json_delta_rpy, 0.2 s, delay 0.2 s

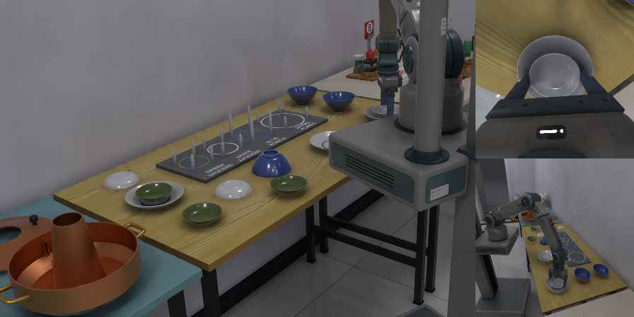R 541 -308 31, 0 0 -100, 85 -53 0, 99. Base. Camera -896 1017 679, 82 -43 -38, -49 -87 -8

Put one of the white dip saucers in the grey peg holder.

{"arm": {"position": {"x": -0.1, "y": 0.2, "z": 16.1}, "grip": 0.81}}
